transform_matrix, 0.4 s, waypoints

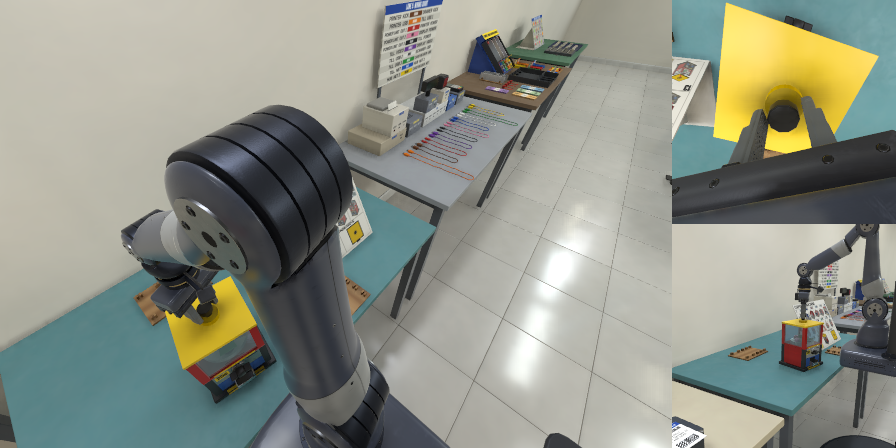R 398 59 1025, 0 0 -100, -37 93 0, 39. Base. Camera -5 92 1560, 47 -54 -70, -75 -66 0
matrix: -0.931 -0.366 -0.005 0.398 -0.366 0.931 -0.003 0.059 0.006 -0.001 -1.000 1.025; gripper: 0.039
base: 0.000 0.000 0.000

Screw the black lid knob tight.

matrix: -0.524 -0.852 0.000 0.397 -0.852 0.524 0.002 0.060 -0.002 0.000 -1.000 1.026
